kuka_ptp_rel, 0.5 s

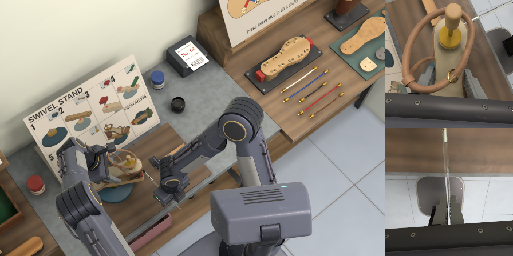R joints -23 38 2 123 -37 33 52, 341 -75 930, -1 -1 -100, 10 -99 1, 5. L joints -11 61 -5 72 16 60 64, 530 13 926, -22 -45 -87, -89 45 0, 51. Torso joints 588. Base. Camera -161 325 2590, 35 -32 -88, -62 -78 4

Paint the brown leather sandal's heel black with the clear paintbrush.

R: PTP_REL {A1 2.32, A2 -0.80, A3 3.03, A4 1.79, A5 -3.49, A6 0.38, A7 -9.99}
R: GRIP(0.0)
L: PTP_REL {A1 -0.18, A2 0.15, A3 -0.12, A4 -0.31, A5 -0.16, A6 0.27, A7 0.16}
L: GRIP(33.1)
